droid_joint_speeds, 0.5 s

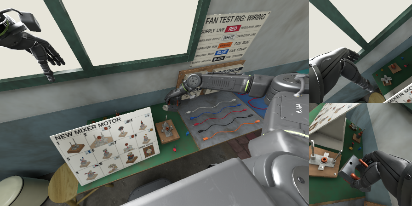R joints 94 67 -112 102 109 -42 -38, 495 -263 975, -2 -5 -100, 47 88 -5, 52, tips 12 5 105, 18 70 105, 3 70 105, -10 70 102, -23 70 92. L joints 150 44 -124 110 100 -69 59, 500 176 1287, 0 0 -100, -100 0 0, 81, tips 13 10 103, 18 -89 104, 3 -90 105, -11 -90 102, -24 -88 86. Torso joints 791. Base. Camera 130 -26 1458, 63 -20 -75, -31 -95 0

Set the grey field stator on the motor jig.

[0.05, 0.08, 0.08, 0.40, 0.13, -0.23, -0.34, 0.54, 0.000, 0.000, 0.000, 0.000, 0.000, 0.000, 0.000, 0.000, 0.000, 0.000, 0.000, 0.000, 0.000, 0.002, -0.001, -0.01, 0.00, 0.00, 0.00, 0.00, 0.01, 0.00, 0.00, 0.000, 0.000, 0.000, 0.000, 0.000, 0.000, 0.000, 0.000, 0.000, 0.000, 0.000, 0.000, 0.000, 0.000, 0.000, 0.002, 0.000, 0.000, 0.000]
